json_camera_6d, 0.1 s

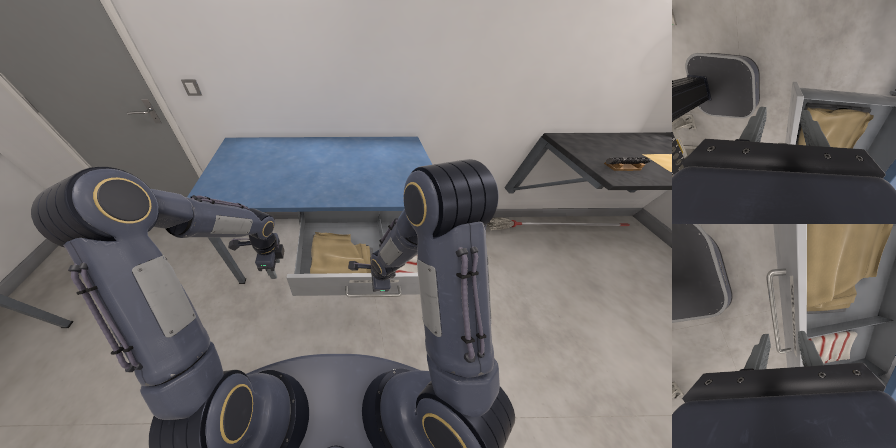R 137 194 785, 0 46 89, -1 -89 46, 40. L -206 147 755, 0 66 75, -1 -75 66, 50. Base. Camera 961, 0 -66 -75
{"right": {"position": [0.137, 0.194, 0.785], "rotation": [-1.000, 0.010, -0.006, -0.012, -0.890, 0.457], "gripper": 0.040}, "left": {"position": [-0.206, 0.147, 0.755], "rotation": [-1.000, 0.012, -0.005, -0.012, -0.749, 0.663], "gripper": 0.050}, "base": [0.000, 0.000, 0.000]}

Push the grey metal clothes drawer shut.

{"right": {"position": [0.138, 0.204, 0.792], "rotation": [-1.000, 0.008, -0.009, -0.011, -0.916, 0.401], "gripper": 0.040}, "left": {"position": [-0.206, 0.147, 0.755], "rotation": [-1.000, 0.012, -0.005, -0.012, -0.750, 0.662], "gripper": 0.050}, "base": [0.000, 0.000, 0.000]}
